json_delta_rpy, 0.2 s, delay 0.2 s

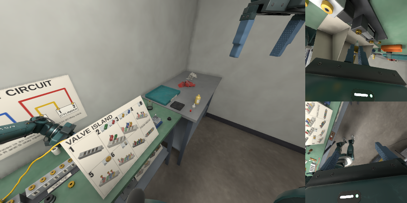R 366 -311 1400, 0 0 -100, 0 -100 0, 110. L 500 314 955, -6 -76 -65, 100 -9 1, 13. Base. Camera 117 -11 1437, 83 -11 -55, -13 -99 0

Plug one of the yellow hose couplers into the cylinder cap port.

{"left": {"position": {"x": 0.3, "y": -0.2, "z": -8.0}, "rotation": {"roll": 0.5, "pitch": -0.1, "yaw": 0.0}, "grip": 0.00}}
